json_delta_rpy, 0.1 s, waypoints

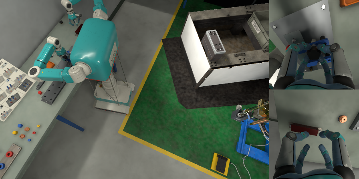R 356 -351 140, -1 0 -100, 71 70 -1, 40, tips 0 -27 123, 27 0 123, 0 27 123, -26 0 123. L 343 19 98, -1 -1 -100, 97 24 -1, 29, tips 0 20 122, 20 0 122, 0 -22 122, -22 0 122. Base. Camera -459 717 1298, 9 -39 -92, -98 -20 -1

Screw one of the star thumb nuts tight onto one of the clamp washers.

{"right": {"position": {"x": 0.1, "y": 0.2, "z": 0.5}, "rotation": {"roll": 0.1, "pitch": 0.1, "yaw": -0.2}, "grip": 0.31, "thumb": {"thumb_x": 0.0, "thumb_y": 1.1, "thumb_z": -0.2}, "index": {"index_x": -0.7, "index_y": 0.0, "index_z": 0.1}, "middle": {"middle_x": 0.0, "middle_y": -0.5, "middle_z": 0.0}, "ring": {"ring_x": 0.1, "ring_y": 0.0, "ring_z": 0.0}}, "left": {"position": {"x": -0.6, "y": 1.5, "z": 1.4}, "rotation": {"roll": 0.3, "pitch": -0.3, "yaw": -17.2}, "grip": 0.12, "thumb": {"thumb_x": 0.0, "thumb_y": -19.3, "thumb_z": -10.9}, "index": {"index_x": -29.0, "index_y": 0.0, "index_z": -18.3}, "middle": {"middle_x": 0.0, "middle_y": 32.2, "middle_z": -20.4}, "ring": {"ring_x": 31.5, "ring_y": 0.0, "ring_z": -19.9}}, "base": {"forward": -0.8, "left": 0.0, "turn_left": 0.0}}
